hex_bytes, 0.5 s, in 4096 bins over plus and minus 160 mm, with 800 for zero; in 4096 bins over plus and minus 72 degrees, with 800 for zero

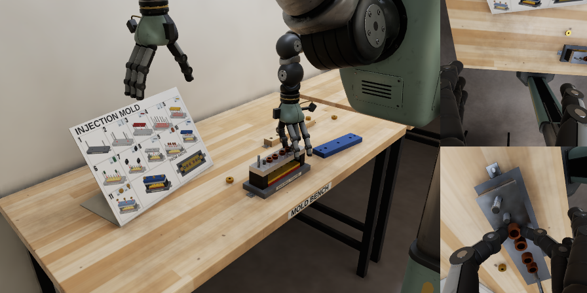R 200 549 1089, 0 100 -7, 44 -6 -90, 14, tips 0 -16 144, 23 78 145, 0 16 146, -23 77 145. L -138 243 813, 0 100 0, 73 0 69, 126, tips 0 76 145, 23 -74 147, 0 -74 147, -23 -74 147. Base. Camera 655, -2 45 89, 100 4 0

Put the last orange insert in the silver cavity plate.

8008057FE80080080017C80051685B8007D080E800B488508007DF81B7F98007FD800800800000800800800800800800800800800800800800800800800
